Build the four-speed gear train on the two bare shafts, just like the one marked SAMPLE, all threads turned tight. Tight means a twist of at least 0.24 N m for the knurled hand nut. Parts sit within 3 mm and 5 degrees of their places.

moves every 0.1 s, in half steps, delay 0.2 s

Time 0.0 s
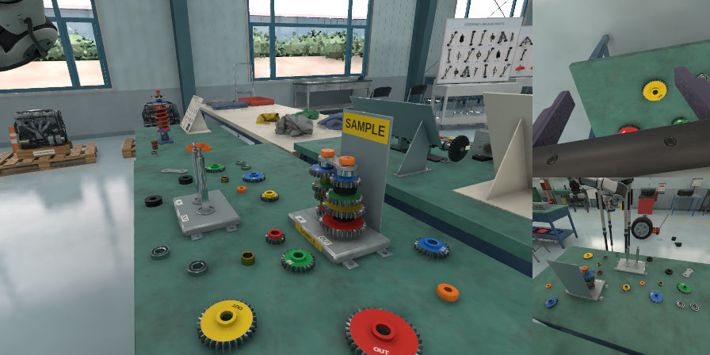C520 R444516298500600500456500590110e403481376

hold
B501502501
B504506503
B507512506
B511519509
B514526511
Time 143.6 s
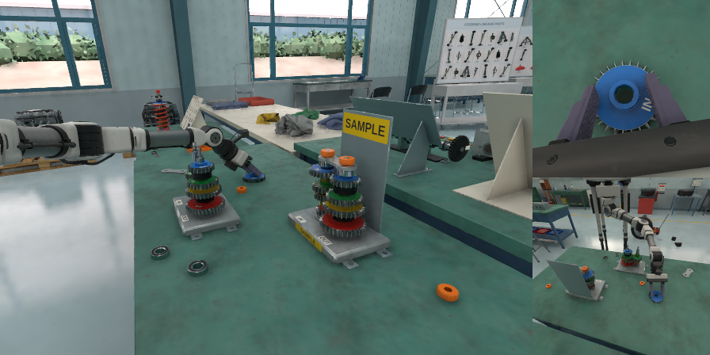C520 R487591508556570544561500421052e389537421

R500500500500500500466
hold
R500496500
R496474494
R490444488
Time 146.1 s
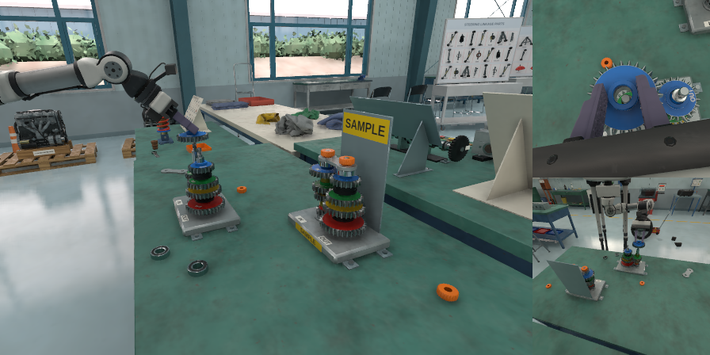C520 R451539450563571532545500411033e329511400

R499518502
R500538504501502498500
R501548503
R500542500
R499536497
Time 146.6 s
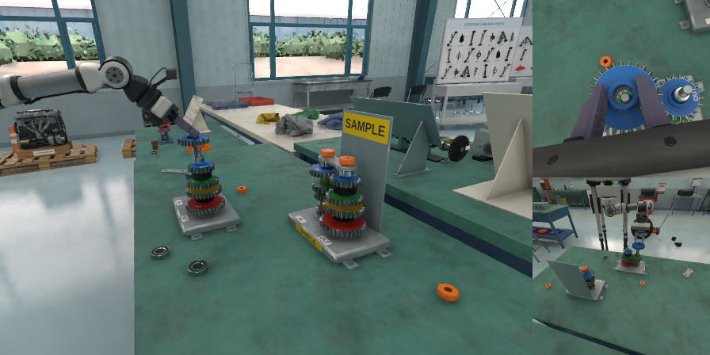C520 R451543450563571531545500411033e329513400

R497538501
R499534502
R499530502
R499518502
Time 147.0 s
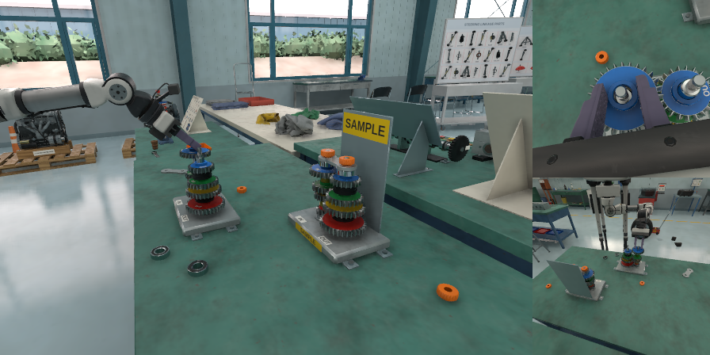C520 R451551450563571531544500410033e329518400

hold
hold
R501500503502498501529
hold
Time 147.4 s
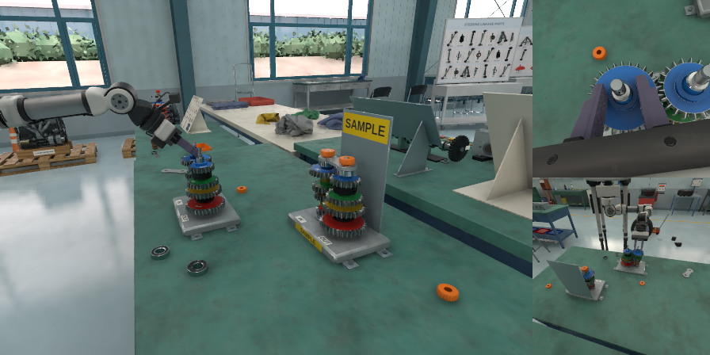C520 R451556450563571531544500410033e329520400

hold
hold
hold
hold
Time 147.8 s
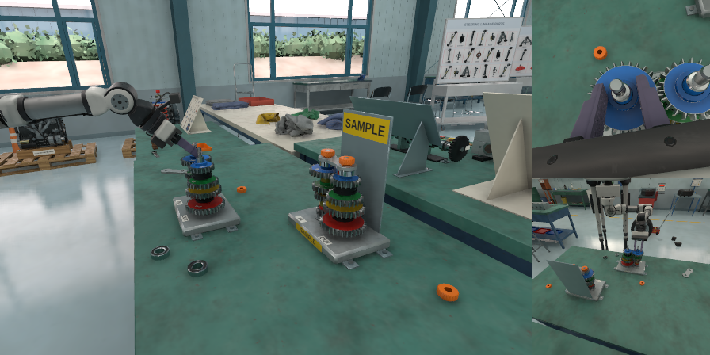C520 R451556450563571532545500411033e329520400

hold
hold
R497500497500502500500
R486492480500508500500
R477484459500516500500
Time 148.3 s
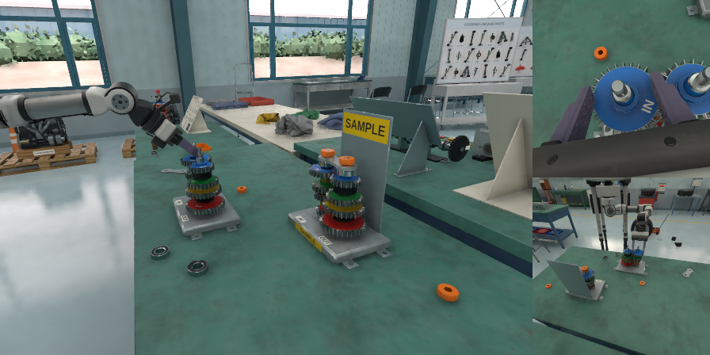C520 R451556451563571532545501411062e329520400

R474480443500528500500
R481480435500536500500
R488484434500540500500
R494486436500542500500
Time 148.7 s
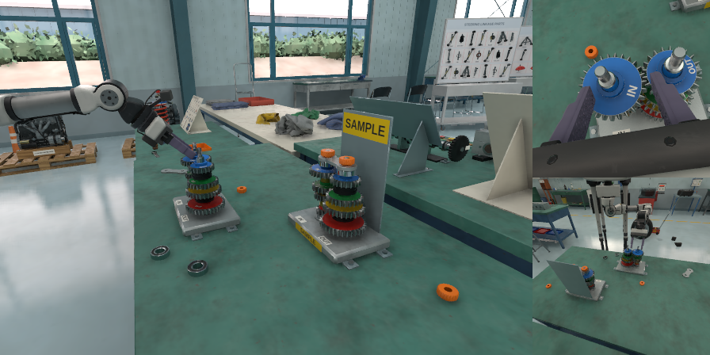C520 R447553444566571525535501406062e324520395

R494492436500542500500
R495496434500542500500
R493508431498542499500
R492518431498540499500
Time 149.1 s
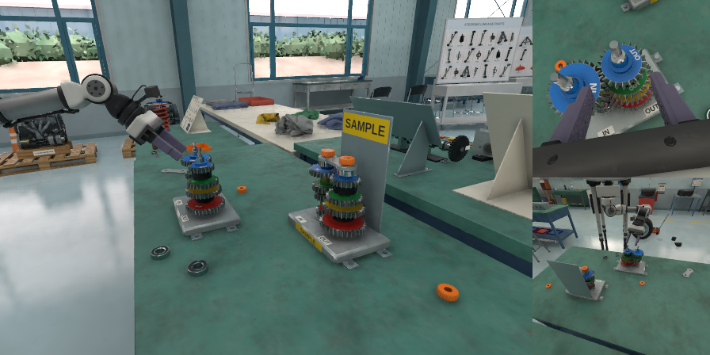C520 R445551430570571506507501400062e321524392

R490536428500540500500
R488552423500540500500
R489566421500542500500
R487568425500542500500
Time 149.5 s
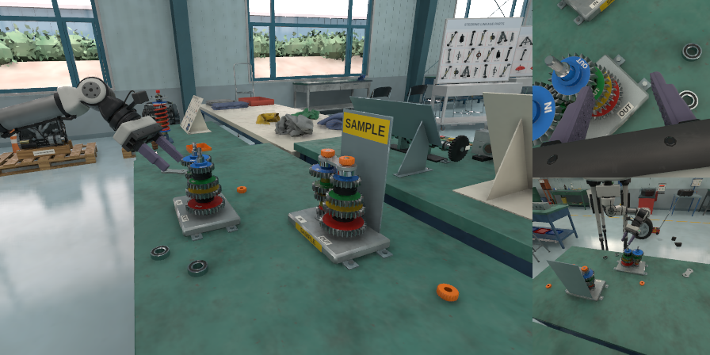C520 R444554416569571485479501402062e321531390

R487568431499540502500
R486568435499540502500
R486576439500540500500
R488582446500536500500
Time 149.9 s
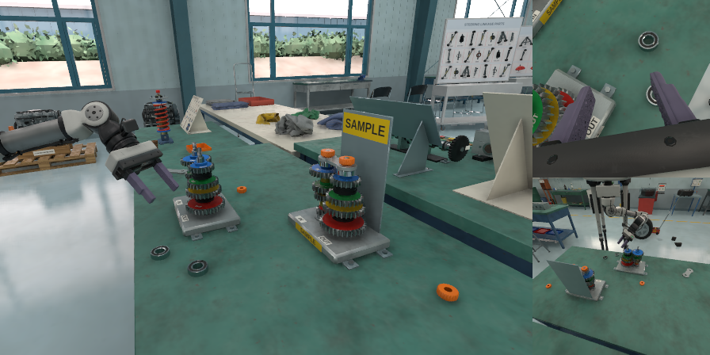C520 R441568400562570466451500413062e321541387

R492576465502524501500
R496562482501514503500
R498536495
R498514499
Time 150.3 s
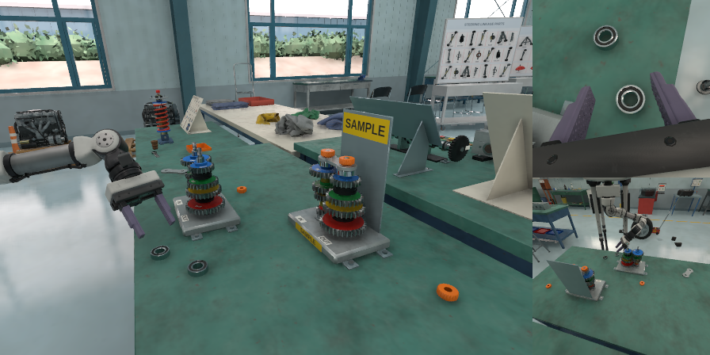C520 R439584390552570452432500427062e323548386

R500502500500500500500
hold
R500502500
R502514501
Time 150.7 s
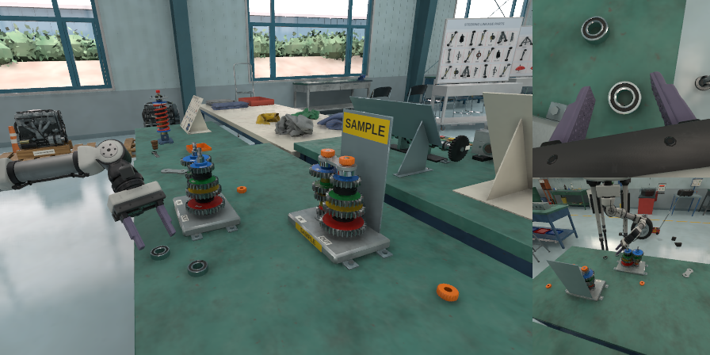C520 R438589389550571450430500429062e324550386

R504528500
R504534500
R502532501
R500520500
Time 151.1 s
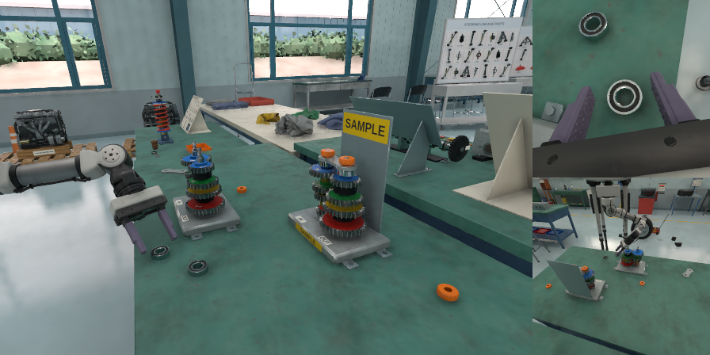C520 R439592389550571450430500429062e324551385

R500508500
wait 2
R500500500500500500460
R500500500500500500460
R500500500500500500460
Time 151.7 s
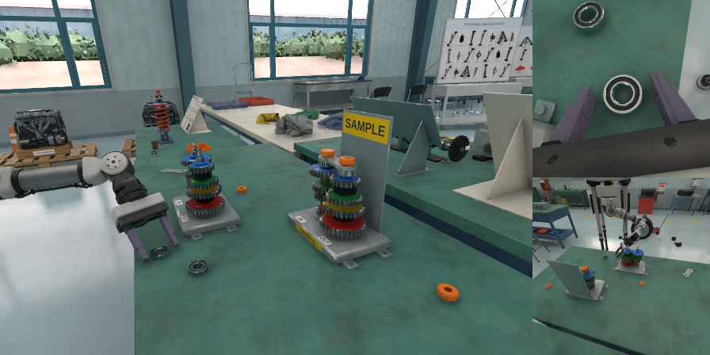C520 R439596389550571450430500429062e325553385

R500500500500500500460
R500500500500500500460
R500500500500500500490
R501486503500498500490
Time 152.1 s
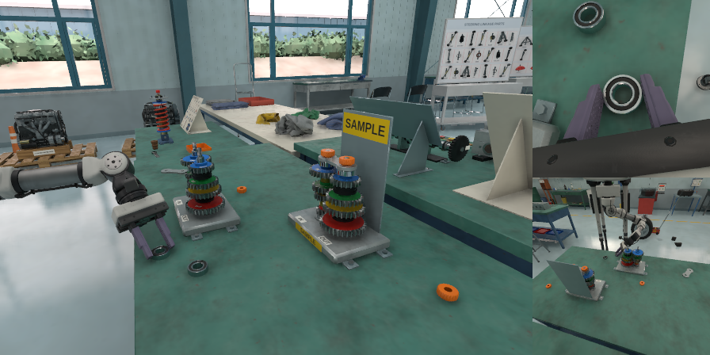C520 R439596389550571450430500429042e325553385

R504462508500494500490
R508436518500484500500
R515418533500472500500
R519412541500466500500
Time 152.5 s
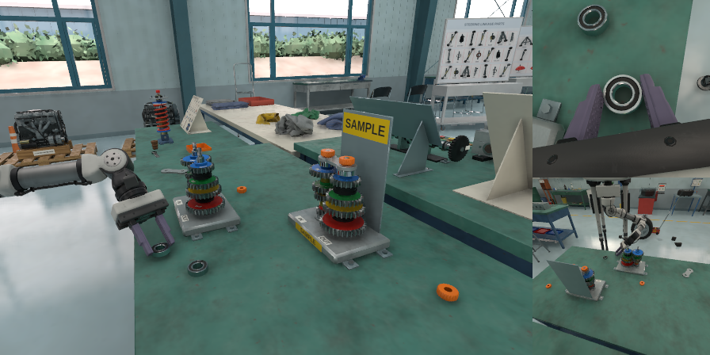C520 R439593389551571451431500428041e324551385

R522416544498464499500
R521422546498462499500e495470509
R520424550499462497500
R517424551501462498500
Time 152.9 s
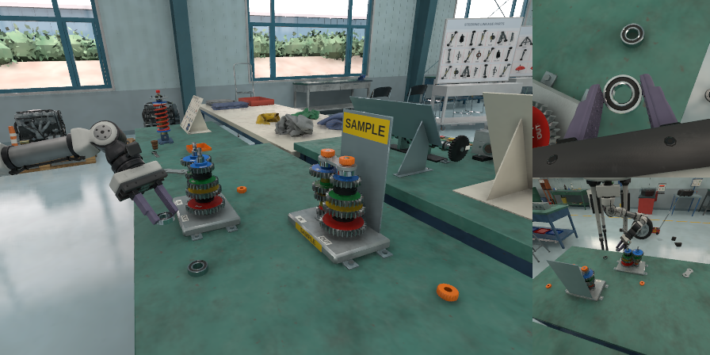C520 R443576397560571464448500414041e323544388

R515422552500462500500
R513422556500462500500
R512422560500462500500
R510426566500462500500
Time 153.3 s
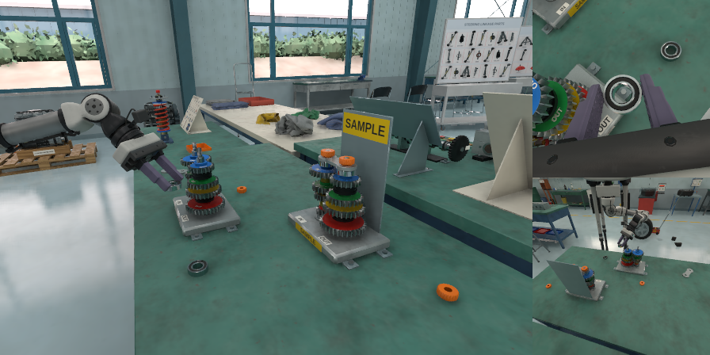C520 R447560408568571481473500404041e322535390

R508430569501462498500
R506444577501462498500
R505458585500462500500
R504478593500462500500
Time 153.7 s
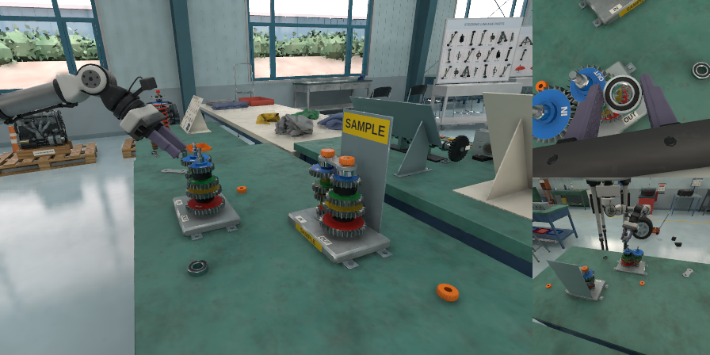C520 R449544421570571500500500400041e323522394

R505498600500462500500
R504514591500466500500
R503522572500474500500
R501520543501484498500
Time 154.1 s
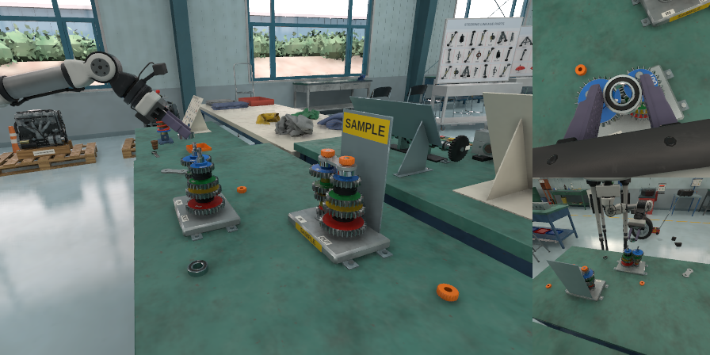C520 R450539440568571519527500404041e326514397

R499512519
hold
hold
hold
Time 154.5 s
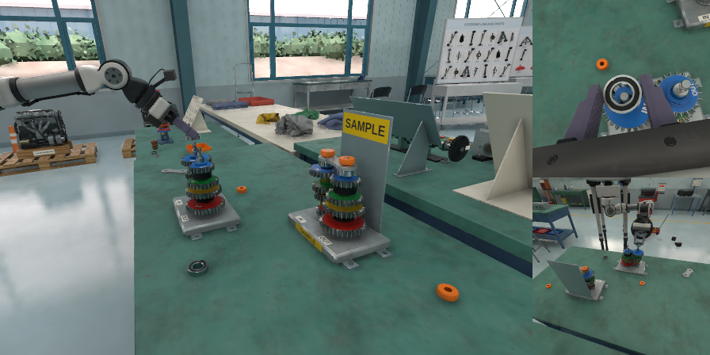C520 R451542450565570527539500408041e328513399

hold
R502516501
R504534501
R504542501
R502538501
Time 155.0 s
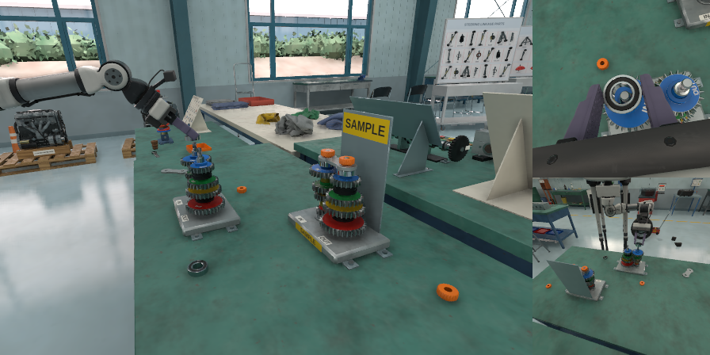C520 R450543450565570528539500408041e328513399

R500534500
R500530500
R500518500
hold
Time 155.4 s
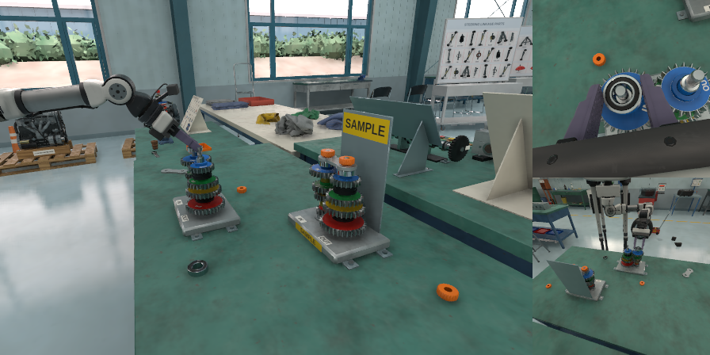C520 R451552450565570527539500408041e328518399

R500502500
hold
R500502500499500502521
hold
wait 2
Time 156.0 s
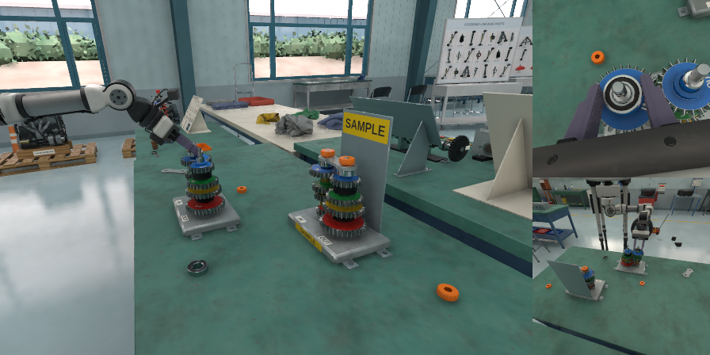C520 R451554450565570528539500408041e328519399

hold
hold
R498496499
R488480491500502500500
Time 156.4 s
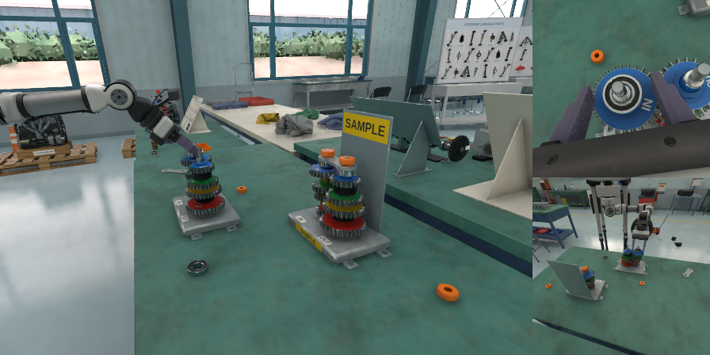C520 R451554450565571527539500408062e329518400

R479460477500504500500
R478446449500512500500
R486444422500522500500
R501458404500532500500
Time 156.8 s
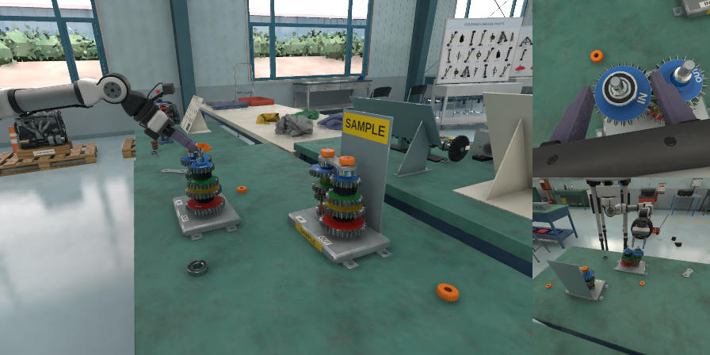C520 R448549447566571526537500407062e327517398

R513476396500536500500
R526500395500538500500
R532522397500540500500
R536542403500540500500
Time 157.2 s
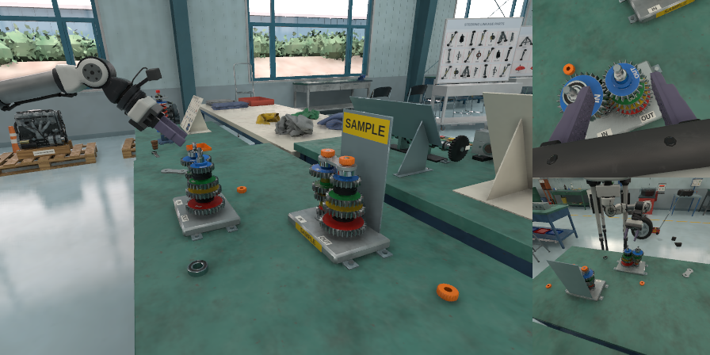C520 R449541428570571512516500401062e323515393

R537554407500538500500
R533564412500536500500
R528570414498538499500
R522574418498538499500
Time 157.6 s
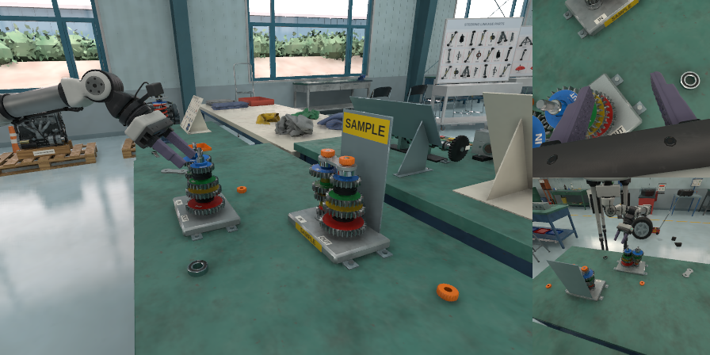C520 R456550408570571493489501401062e326522397

R519578420500536500500
R516580423500536500500
R513582424500536500500
R511584430500534500500
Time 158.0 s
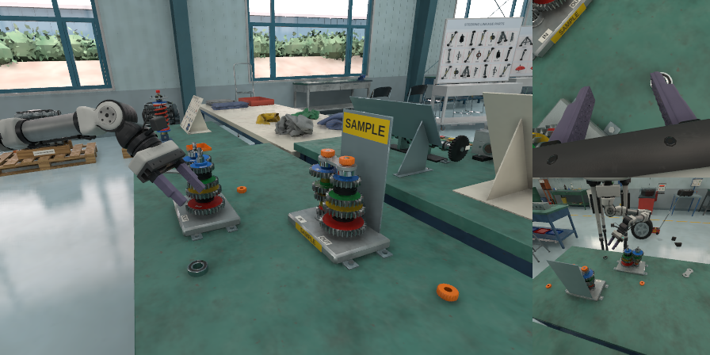C520 R461566391566571474464500407062e331532400

R509582435500530500500
R507572453500522500500
R504556472500514500500
R500530487
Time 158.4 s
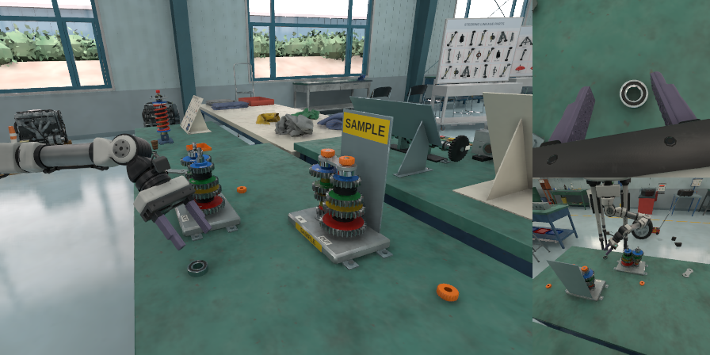C520 R463583377558570460443500418062e337542402

R500510496
hold
hold
R502514501
R504530501
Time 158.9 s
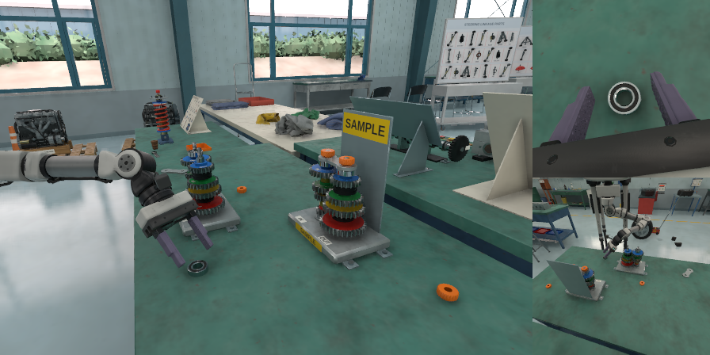C520 R463589374557571457440500420062e339545402

R504536501e507522494
R504532501
R502520501
hold
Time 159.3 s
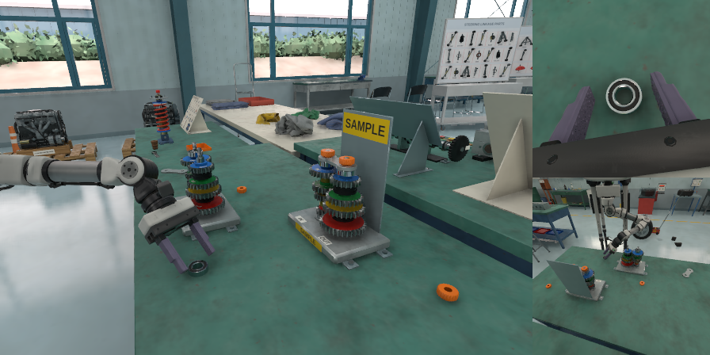C520 R463593374557571457440500420062e340547402

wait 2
R500500500500500500460
R500500500500500500460
R500500500500500500460
R500500500500500500460
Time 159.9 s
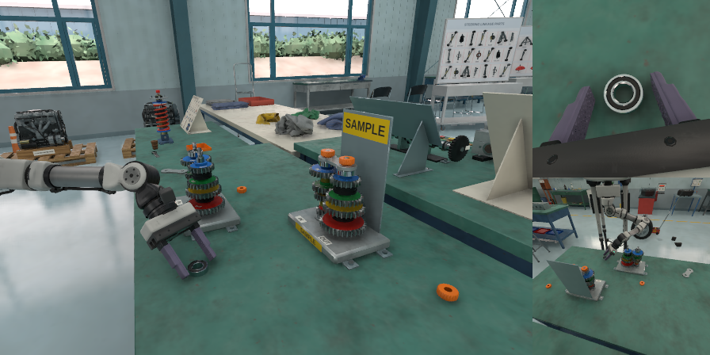C520 R464596374557571457440500420062e340549401

R500500500500500500460
R500500500500500500490
R499486502500498500490
R499462508500494500490
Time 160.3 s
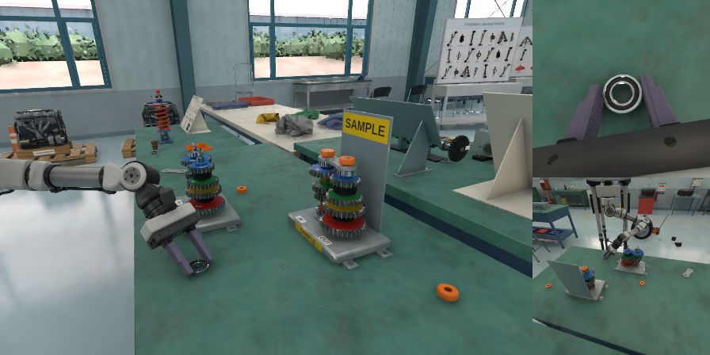C520 R464596374557571457440500420041e340549401

R501436522500484500500
R503420537500474500500
R503418548500466500500e479464499
R504422553500462500500e480468497
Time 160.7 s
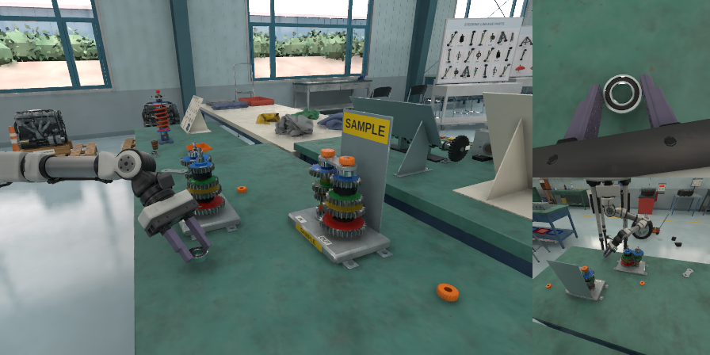C520 R464587377560571462446500416041e339545402

R502424556500462500500
R499422559500462500500
R497420561498462499500
R496416563500462500500
